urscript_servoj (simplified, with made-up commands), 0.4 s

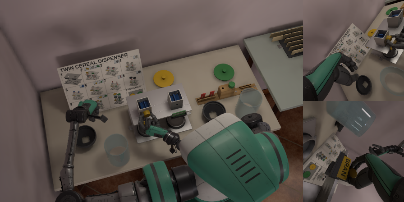R joints 52 19 -98 99 -60 -52 26, 470 133 942, 100 2 2, -2 99 13, 25, tips 15 27 124, 24 66 125, 6 68 125, -10 43 56, -22 41 51. L joints 39 88 -28 109 94 -61 -6, 468 374 1066, 0 1 -100, -91 42 0, 11, tips 15 -34 124, 24 -60 126, 6 -60 125, -10 -40 66, -21 -39 59. Torso joints 302. Base. Camera -319 304 2464, 49 -12 -86, -27 -96 -2
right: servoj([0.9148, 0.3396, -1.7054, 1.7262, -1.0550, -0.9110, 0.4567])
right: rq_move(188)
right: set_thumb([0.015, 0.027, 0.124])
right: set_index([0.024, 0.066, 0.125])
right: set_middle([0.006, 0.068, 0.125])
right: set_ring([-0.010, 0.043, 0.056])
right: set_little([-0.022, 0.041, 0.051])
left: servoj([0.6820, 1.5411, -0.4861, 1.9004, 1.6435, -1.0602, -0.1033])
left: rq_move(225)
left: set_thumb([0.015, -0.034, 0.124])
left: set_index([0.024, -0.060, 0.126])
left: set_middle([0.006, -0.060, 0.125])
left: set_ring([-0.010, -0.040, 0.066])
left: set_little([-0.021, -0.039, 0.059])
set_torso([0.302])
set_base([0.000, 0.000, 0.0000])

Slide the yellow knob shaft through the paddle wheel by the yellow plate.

right: servoj([0.9194, 0.3401, -1.6996, 1.7308, -1.0454, -0.9066, 0.4496])
right: rq_move(229)
right: set_thumb([0.016, 0.046, 0.119])
right: set_index([0.023, 0.058, 0.123])
right: set_middle([0.007, 0.058, 0.121])
right: set_little([-0.021, 0.041, 0.051])
left: rq_move(223)
set_base([0.000, 0.000, 0.0001])
